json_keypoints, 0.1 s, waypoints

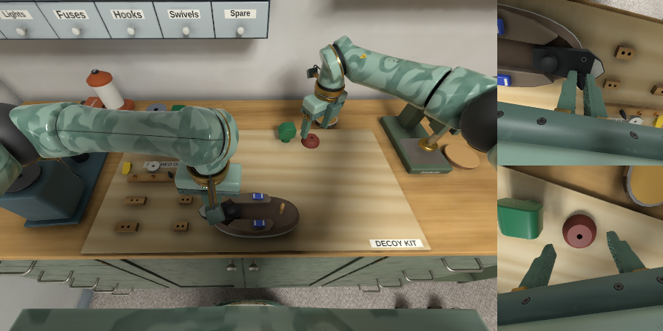R 590 -198 66, 1 -1 -100, 51 -86 1, 71. L 338 79 92, 2 9 -100, 2 100 9, 11. Base. Head 0 54. Camera 130 0 511, 59 0 -81, 0 -100 0
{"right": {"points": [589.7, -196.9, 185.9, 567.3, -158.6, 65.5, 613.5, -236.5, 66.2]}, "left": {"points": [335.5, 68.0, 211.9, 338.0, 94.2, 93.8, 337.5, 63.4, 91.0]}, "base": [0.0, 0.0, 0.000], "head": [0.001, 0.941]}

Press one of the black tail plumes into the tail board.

{"right": {"points": [589.3, -197.1, 186.2, 566.3, -158.9, 66.0, 613.6, -236.1, 66.5]}, "left": {"points": [336.0, 68.2, 198.7, 338.5, 88.8, 80.1, 338.1, 68.9, 78.3]}, "base": [-0.1, -0.2, 0.000], "head": [0.003, 0.942]}
